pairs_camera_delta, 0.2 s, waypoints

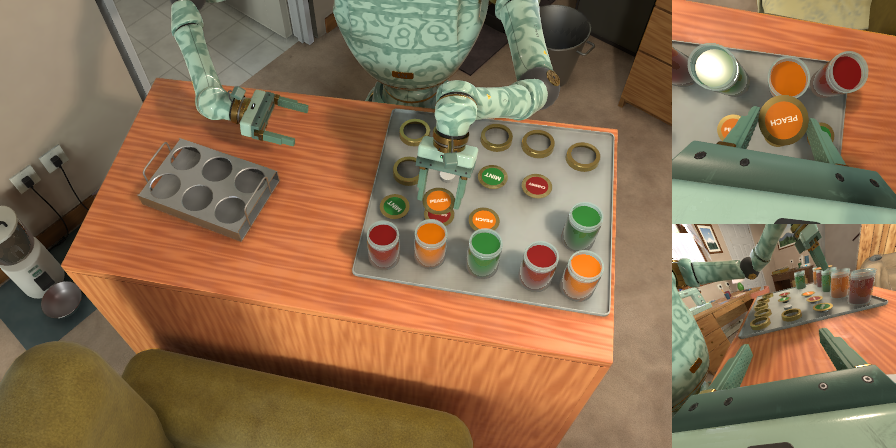R -93 -234 1608, 96 26 -10, -28 81 -51, 94. L 213 -54 1408, -7 83 56, -93 -25 25, 66. Base. Camera 1297, -9 -54 -84

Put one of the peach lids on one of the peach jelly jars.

R: position x=+0 y=+0 z=+0 | L: position x=-2 y=+10 z=-3 rotation rx=+0.1 ry=+0.0 rz=+0.0 grip=-8 | base forward=+0 left=+0 turn_left=+0.0
